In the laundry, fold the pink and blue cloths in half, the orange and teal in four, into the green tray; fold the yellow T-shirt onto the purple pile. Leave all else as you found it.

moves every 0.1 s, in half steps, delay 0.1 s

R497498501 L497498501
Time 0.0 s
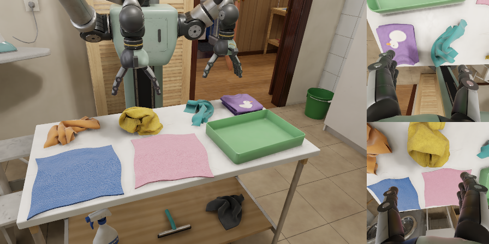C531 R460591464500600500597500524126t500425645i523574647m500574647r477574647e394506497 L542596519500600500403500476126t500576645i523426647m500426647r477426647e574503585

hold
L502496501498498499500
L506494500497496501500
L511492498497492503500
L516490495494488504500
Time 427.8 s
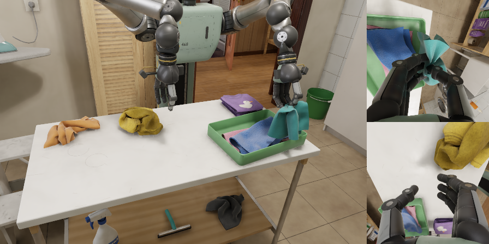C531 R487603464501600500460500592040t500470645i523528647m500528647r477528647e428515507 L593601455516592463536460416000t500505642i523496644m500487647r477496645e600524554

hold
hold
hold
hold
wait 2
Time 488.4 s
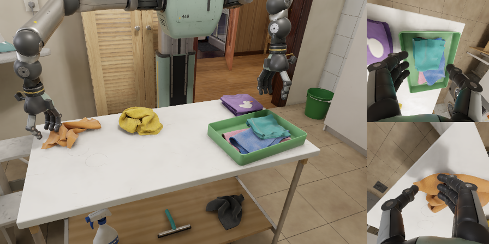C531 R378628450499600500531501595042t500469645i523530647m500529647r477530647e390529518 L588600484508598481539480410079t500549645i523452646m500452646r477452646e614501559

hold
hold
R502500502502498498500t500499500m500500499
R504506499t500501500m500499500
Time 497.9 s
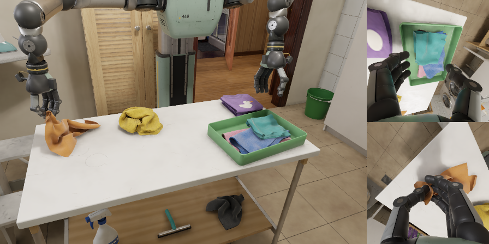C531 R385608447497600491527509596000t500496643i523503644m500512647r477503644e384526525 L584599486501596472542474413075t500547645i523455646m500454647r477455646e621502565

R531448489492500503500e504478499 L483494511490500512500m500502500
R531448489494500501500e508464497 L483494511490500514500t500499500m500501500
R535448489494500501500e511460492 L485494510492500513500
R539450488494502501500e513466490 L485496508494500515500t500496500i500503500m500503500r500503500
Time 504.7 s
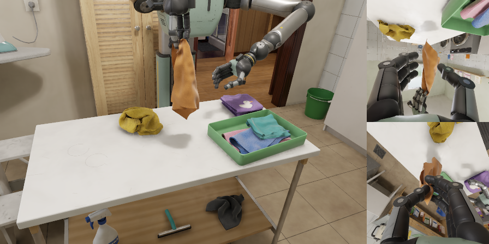C531 R495549459506599487528511595000t500496643i523503644m500513647r477503644e431474513 L538596495429541442563500422040t500529645i523472646m500472647r477471646e641540587

hold
hold
hold
hold
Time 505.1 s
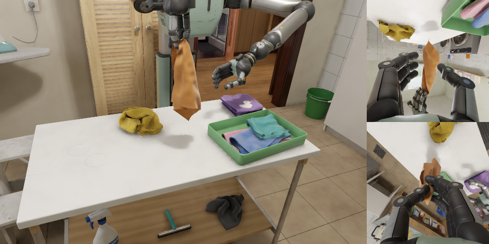C531 R495549459506599487528511595000t500496643i523503644m500513647r477503644e431474513 L538596495429541442563500422040t500529645i523472646m500472647r477471646e641540587

hold
hold
hold
hold
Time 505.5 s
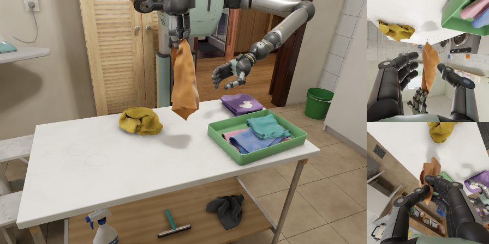C531 R495549459506599487528511595000t500496643i523503644m500513647r477503644e431474513 L538596495429541442563500422040t500529645i523472646m500472647r477471646e641540587

hold
hold
hold
hold
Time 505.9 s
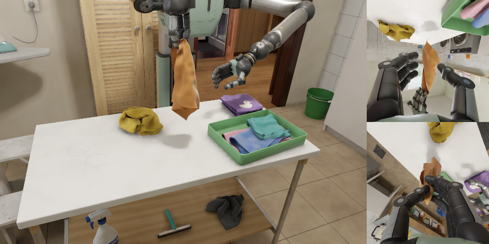C531 R495549459506599487528511595000t500496643i523503644m500513647r477503644e431474513 L538596495429541442563500422040t500529645i523472646m500472647r477471646e641540587

hold
hold
hold
hold
hold
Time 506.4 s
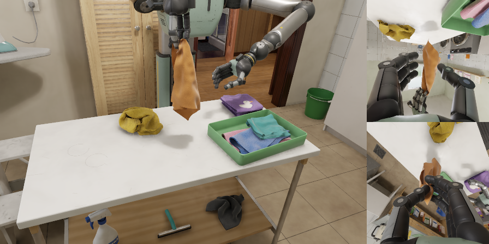C531 R495549459506599487528511595000t500496643i523503644m500513647r477503644e431474513 L538596495429541442563500422040t500529645i523472646m500472647r477471646e641540587

hold
hold
hold
hold
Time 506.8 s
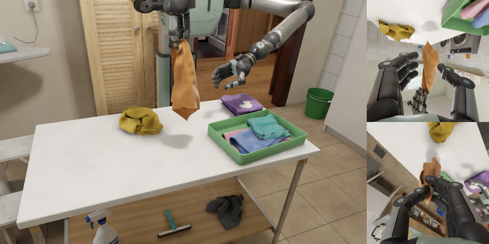C531 R495549459506599487528511595000t500496643i523503644m500513647r477503644e431474513 L538596495429541442563500422040t500529645i523472646m500472647r477471646e641540587

hold
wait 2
R499498504500494502500
R499498504500486502500
R499498504500478502500
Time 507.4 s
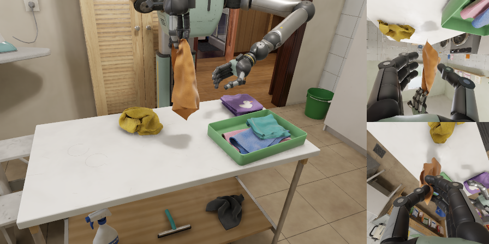C531 R495549460505599487525511596000t500496643i523503644m500513647r477503644e431474513 L538596495429541442563500422040t500529645i523472646m500472647r477471646e641540587

R497498505499472504500
R497498505499468504500
R499498504497468504500
R499498504497470504500
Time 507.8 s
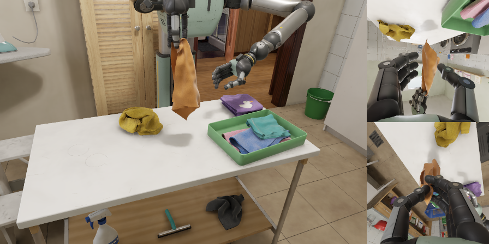C531 R495549460506599488503512599000t500496642i523503644m500513647r477503644e431474513 L538596495429541442563500422040t500529645i523472646m500472647r477471646e641540587

R499498504497470504500
R499498504499470504500e507492506
R497498504499470504500
R499498506497470504500
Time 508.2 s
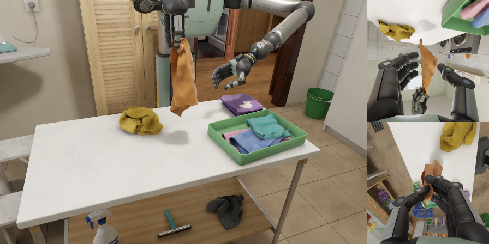C531 R495549460505599487480513597000t500496642i523503644m500513647r477503644e431473514 L538596495429541442563500422040t500529645i523472646m500472647r477471646e641540587

R499498506497468504500r500499500
R497498504499470504500
R497498504499470504500
R499498506497468504500
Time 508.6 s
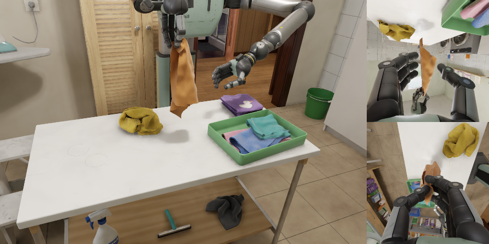C531 R494549461506599487460514590000t500496642i523503644m500513647r477503644e431472515 L538596495429541442563500422040t500529645i523472646m500472647r477471646e641540587

R499498506497468504500
R499498506499470504500 L500498502
R499498504499470504500
R499498504497470504500
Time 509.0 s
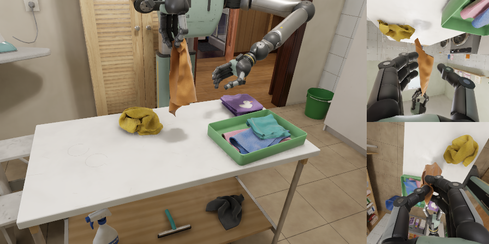C531 R494549462506599487437513576000t500496642i523503644m500513647r477503644e431471516 L538596495429541442563500423040t500529645i523472646m500472647r477471646e641540587

R497500504497470504500
R497498504499470504500
R499498506499468504500e504504493
R499498506497468504500
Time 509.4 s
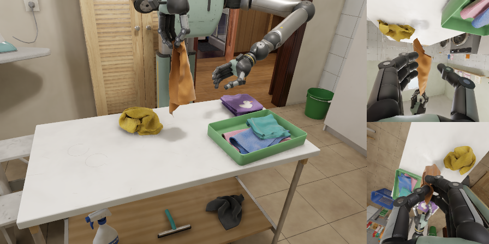C531 R494549462506599487420512559000t500496642i523503644m500513648r477503644e431470517 L538596495429541442563500422040t500529645i523472646m500472647r477471646e641540587

R497500504497470504500
R499498504499470504500
R499498506499470506500
R499498506497470505500
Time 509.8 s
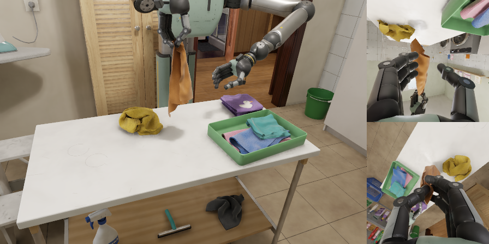C531 R494549462506599487408510538000t500496642i523503644m500513648r477503644e430470517 L538596495429541442563500422040t500529645i523472646m500472647r477471646e641540587

R499498506497468504500
R497498504500468502500
R497498504499470504500e503506495
R499498504497470504500
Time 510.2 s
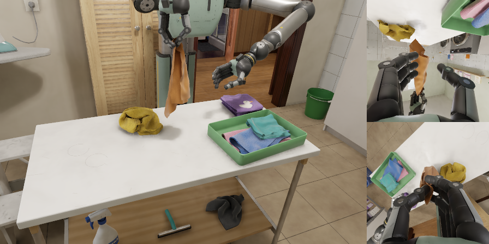C531 R494549463506599487401508515000t500496642i523503644m500513648r477503644e430469518 L538596495429540442563500422040t500529645i523472646m500472647r477471646e641540587

R499500504497470504500e500508492
R497498505499470504500
R497498505499470504500
R499498504499468504500t500507497
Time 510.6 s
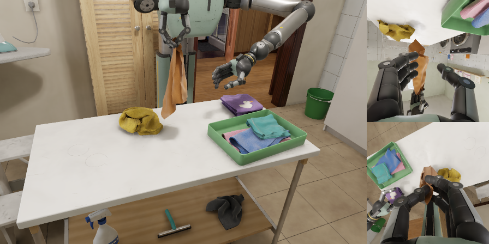C531 R493549463506599487400505491000t500496642i523503644m500513648r477503644e429471517 L538596495429541442563500422040t500529645i523472646m500472647r477471646e641540587

R499498504499470504500
R499498506497470504500
R499498506497468504500m500489496
R497498504499470504500i500499500
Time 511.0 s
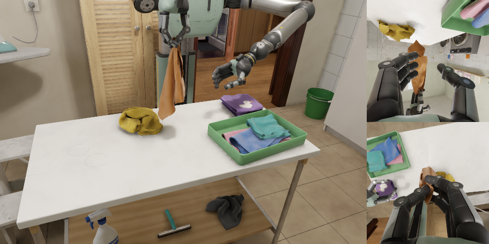C531 R493549464506599487404502471000t500497642i523503644m500513648r477503644e429470518 L538596495429540442563500422040t500529645i523472646m500472647r477471646e641540587

R499498504499470504500e502510490
R499498504497476504500
R497500504500484502500r500499499
R499498504500490500500
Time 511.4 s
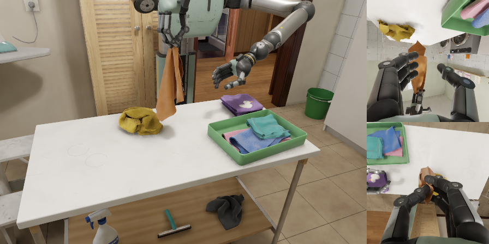C531 R493549464505599487414498450000t500497642i523502644m500513648r477503644e429471517 L538596495429541442563500422040t500529645i523472646m500472647r477471646e641540587

Rr500499500
hold
hold
hold
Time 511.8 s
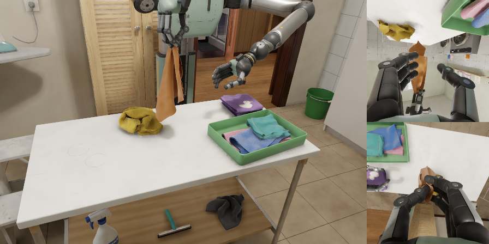C531 R493549464506599487415498447000t500497642i523502644m500513648r477503644e428471517 L538596495429540442563500422040t500529645i523472646m500472647r477471646e641540587

hold
hold
hold
hold
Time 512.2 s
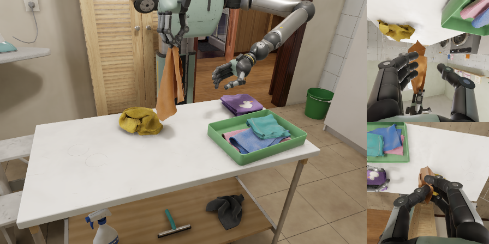C531 R493549464506599487415498447000t500497642i523502644m500513648r477502644e428471517 L538596495429541442563500422040t500529645i523472646m500472647r477471646e641540587

hold
hold
hold
hold
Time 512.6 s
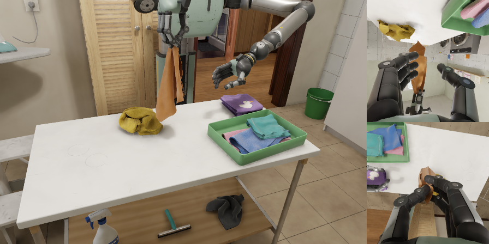C531 R493549464506599487415498447000t500497642i523502644m500513648r477502644e428471517 L538596495429541442563500422040t500529645i523472646m500472647r477471646e641540587

hold
hold
hold
hold
hold
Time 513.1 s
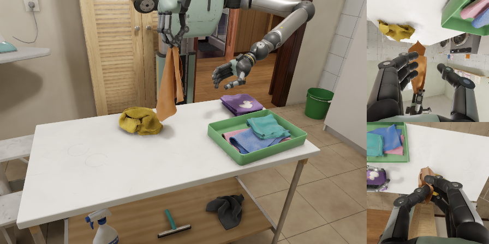C531 R493549464506599487415498447000t500497642i523502644m500513648r477502644e428471517 L538596495429541442563500422040t500529645i523472646m500472647r477471646e641540587

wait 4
R500498508500496502500 L500498502500506500500r500501500
R503498513500492502500 L500496500500510502500i500501500m500501500
R507496518500488502500 L500494500499514504500
R508494520500486502500 L498496500499518504500t500499500r500501500
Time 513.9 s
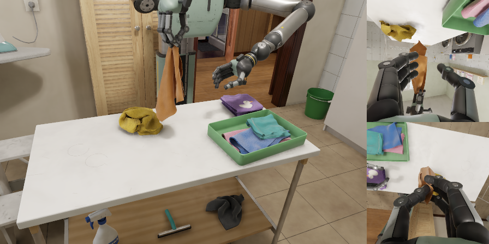C531 R493549465505599487417497445000t500497642i523502644m500513648r477502644e429470517 L538596495427540445560500420040t500529645i523472646m500472647r477472646e641540586

R510494522498484502500 L498496500500520502500t500498500i500501500m500502500
R509496524498484502500 L498494500500522502500t500499500m500501500
R507496524500484502500 L498494500499522504500t500498500i500501500m500501500r500501500
R508496522500484502500 L498494500499520504500t500500501e488492477
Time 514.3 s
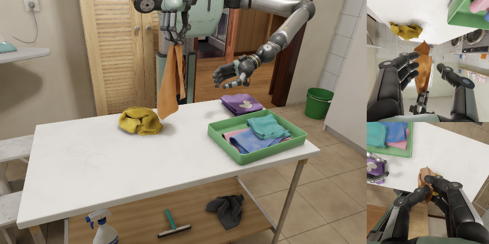C531 R496549469505599487424495435000t500497642i523502644m500513648r477502644e428469519 L537595494418538457547501412037t500528645i523473646m500473647r477473646e639539584

R510496522500484502500 L498494500499520504500t500498500i500501500m500502500
R509496524500484502500 L498494498499520504500t500500501m500501500r500501500
R507494524500484502500 L496496499499522504500
R508494522500482502500 L496494499497522504500
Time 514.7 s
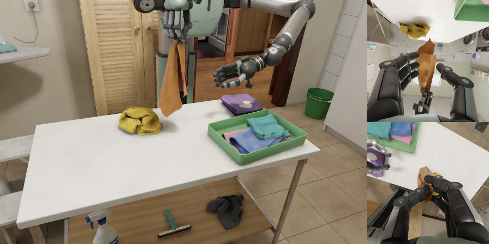C531 R498548474505599487432494426000t500497642i523502644m500513648r477502644e428468520 L537594494411535470533502406035t500527645i523474646m500475647r477473646e637538579

R510496522500484502500 L496496499499520504500r500501500
R510496522500484502500 L498496498500520502500t500499499i500501500
R509496524500484502500 L498494500500520502500
R507496524500484502500 L496494499499520504500m500501500r500501500
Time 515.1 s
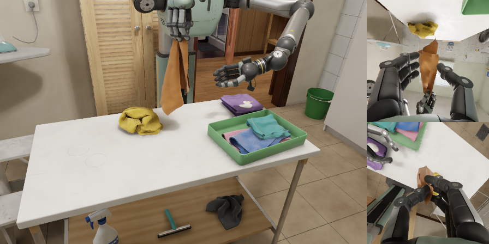C531 R500548478505599487442492419000t500497642i523502644m500513648r477502644e429467521 L536594494407533484517502402035t500527645i523474646m500475647r477474646e633537574

R508496522500484502500 L496494499499520504500t500499500i500501500
R510496522500482502500 L496494499499522504500
R509494524500482502500 L496494499499522504500t500498500m500501500
R507494524500484502500 L496496499499520504500t500494499i500502500m500503500r500502500
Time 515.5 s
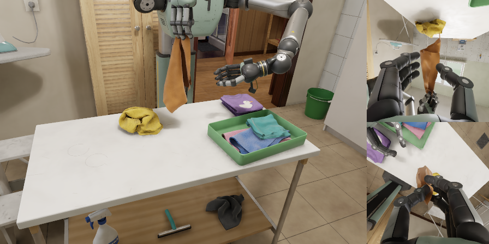C531 R502547483505599487454491412000t500497642i523502644m500513648r477502644e429466522 L536593493405530499501502400033t500526645i523475646m500475647r477475646e629537567

R507496524500484502500 L496494499498520502500t500499500i500499500m500501500r500499500
R510496522500484502500 L496494499498520502500t500497499i500502500m500502500r500502500
R510496522500484502500 L496496499499520504500t500502500i500501500m500499500r500501500
R508496522500484502500 L496496499499520504500
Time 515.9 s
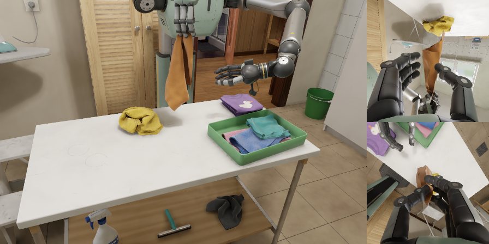C531 R504546488505599487465490407000t500497642i523502644m500513648r477502644e430464523 L535592493405528514486501401029t500523644i523476646m500477647r477476646e622536560

R506496520500486502500 L498496500500518502500m500499500
R505496515500492500500 L498496502500512502500
R504498509500496500500 L497496504500506502500
R501498504
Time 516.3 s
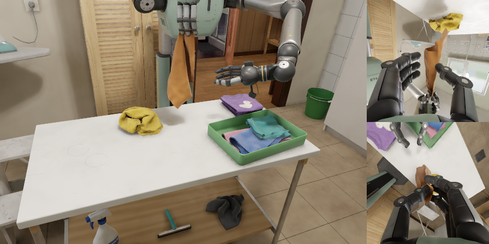C531 R505546491506599487475489404000t500497642i523502644m500513648r477502644e430464524 L535591492407526526473500404031t500525644i523477646m500476647r477477646e615536555

hold
hold
hold
hold
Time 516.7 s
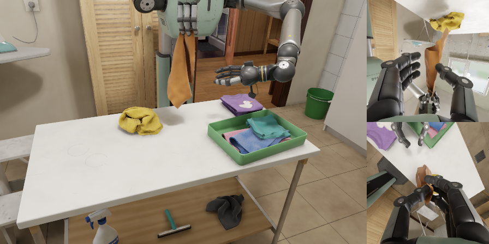C531 R505546491505599487475489404000t500497642i523502644m500513648r477502644e430464524 L534591493407526527472500404031t500525644i523477646m500476647r477477646e615536554

hold
hold
L487496505i500499500r500499500
L472494508500502500500t500498500i500501500m500502500r500501500
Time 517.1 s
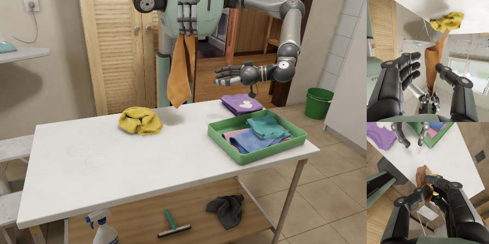C531 R505546491505599487475489404000t500497642i523502644m500513648r477502644e430464524 L534591493407526526473500404031t500525644i523477646m500476647r477477646e615536554

L455492511500506500500t500500501m500501500
L446490513500506500500t500497500i500504500m500504500r500504500
L448490514500506500500i500501500m500501500r500501500
L452492515500506500500t500499500m500501500
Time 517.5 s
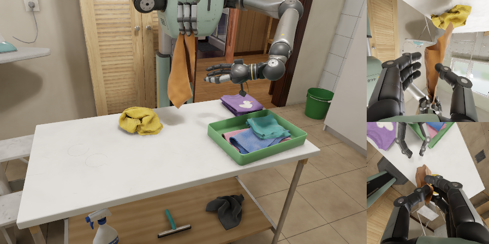C531 R505546491505599487475489404000t500497642i523502644m500513648r477502644e430464524 L526590494408526530469500405029t500524645i523478646m500478647r477478646e612536553

L463494513498504500500t500498500i500502500m500502500r500502500
L469496510t500497499i500502500r500501500
L476496509500502500500t500499500i500501500m500501500
L477498512t500499500m500501500
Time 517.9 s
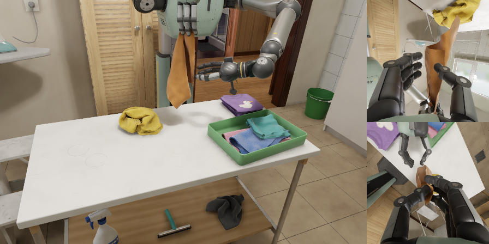C531 R505546491505599487475489404000t500497642i523502644m500513648r477502644e430464524 L516589497409526533466500406023t500521644i523480646m500480647r477480646e609536550

L480500510t500495498i500502499m500503499r500502499
L480500510t500501500i500499500m500500501r500499500
L482502510t500497500i500502500m500502500r500502500
L484502509t500494499i500504500m500504499r500503500
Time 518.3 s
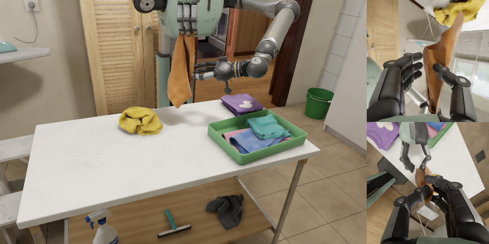C531 R505546491505599487475489404000t500497642i523502644m500513648r477502644e430464524 L511589499409526533466500406021t500520644i523481646m500481647r477480646e608536550

L486504507t500491497i500505499m500505498r500505499
L488504508t500502501i500499501m500500501r500499501
L491506506t500505502i500497501m500496501r500498501
L495506505m500496501
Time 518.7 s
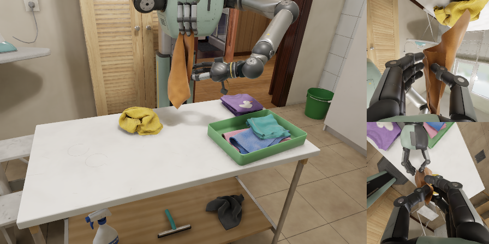C531 R505546491505599487475489404000t500497642i523502644m500513648r477502644e430464524 L509590500409526533466500406012t500514643i523484646m500485646r477483646e607537549

L497506505
L499504504
hold
Lt500501500
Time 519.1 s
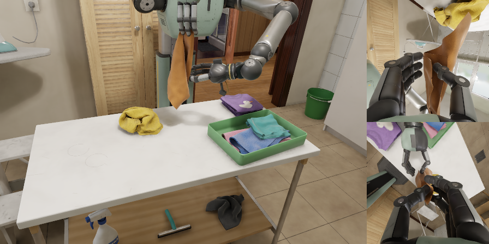C531 R505546491505599487475489404000t500497642i523502644m500513648r477502644e430464524 L508592500409526533466500406021t500520645i523481647m500481647r477481647e606538549

hold
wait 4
L502496502
hold
hold
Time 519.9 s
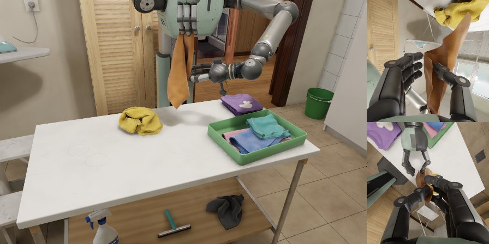C531 R505546491505599487475489404000t500497642i523502644m500513648r477502644e430464524 L508591500409526533466500406022t500521645i523481647m500481647r477481647e607538549

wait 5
L497500504r500501500
L495500503t500499500i500501500m500501500
L494502501t500497499i500502499m500502499
L494502501t500499500i500501500m500501500r500501500
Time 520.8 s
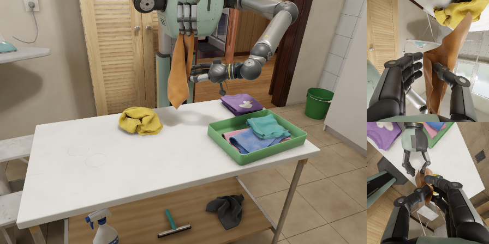C531 R505546491505599487475489404000t500497642i523502644m500513648r477502644e430464524 L507592500409526533466500406021t500520645i523481647m500481647r477482647e606538549

Lt500498500i500501500m500502500r500501500
L500500502t500500501m500500501
Lt500499500i500501500m500501500r500501500
L500498502t500498500m500501500r500501500
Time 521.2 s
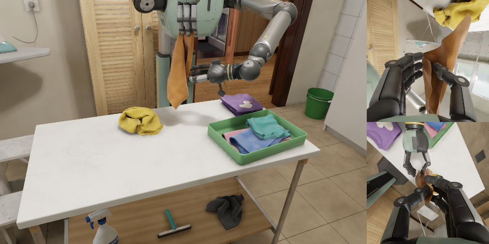C531 R505546491505599487475489404000t500497642i523502644m500513648r477502644e430464524 L506592500409526533466500406019t500519645i523483646m500482647r477483647e605539548

Lt500494498i500503499m500503499r500503499
Lt500497500i500503500m500504500r500503500
Lt500498500i500501500m500502500r500501500
Lt500494498i500503499m500503499r500503499
Lt500489496i500506498m500506498r500506498
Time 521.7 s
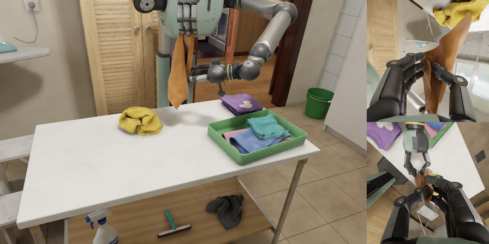C531 R505546491505599487475489404000t500497642i523502644m500513648r477502644e430464524 L506592500409526533466500406012t500515644i523485646m500486647r477485646e605539548

Lt500489495m500506498r500506498
Lt500492497r500505499
Lt500495498i500503499m500504499
Lr500502500
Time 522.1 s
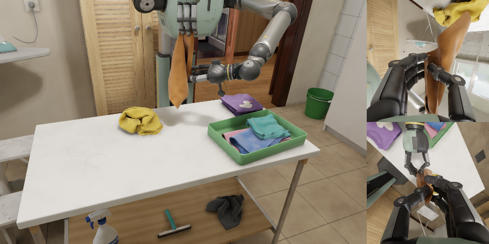C531 R505546491505599487475489404000t500497642i523502644m500513648r477502644e430464524 L506592500409526533466500406001t500507641i523491644m500489645r477491644e605539548

Lt500495498i500502500m500505499r500502500
hold
Lt500495498
Li500502500m500506498r500501500
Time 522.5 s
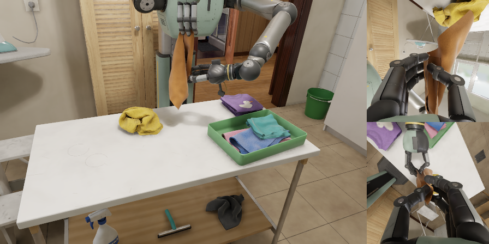C531 R505546491505599487475489404000t500497642i523502644m500513648r477502644e430464524 L506592500409526533466500406000t500507642i523492644m500489646r477493644e605539548

Lt500495498
Lr500501500
Lt500494498m500507498
Lr500501500
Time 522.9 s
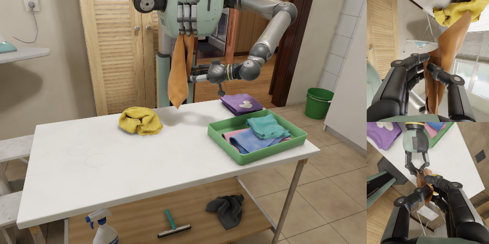C531 R505546491505599487475489404000t500497642i523502644m500513648r477502644e430464524 L506592500409526533466500406000t500506642i523494644m500488646r477494644e605539548

hold
Li500501500m500508498r500501500
Lt500494498
Lr500502499
Lt500493497i500501500m500509497
Li500501500
Lr500501500
Lt500493497i500501500
hold
hold
Lt500492497i500501500m500510497r500501500
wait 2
Lt500492496i500501500m500511496r500502500
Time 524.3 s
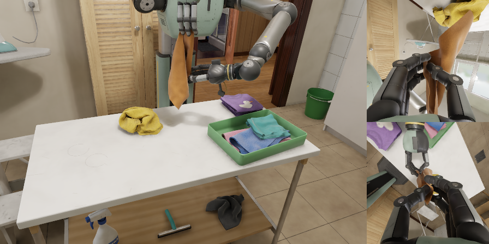C531 R505546491505599487475489404000t500497642i523502644m500513648r477502644e430464524 L506592500409526533466500406000t500505643i523497644m500488648r477497644e605539548

hold
hold
Li500501500m500512496
hold
Lt500491496
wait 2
R501498504500504500500e505496503 L507496506498498498500
R500498502500508498500 L513494507499494496500
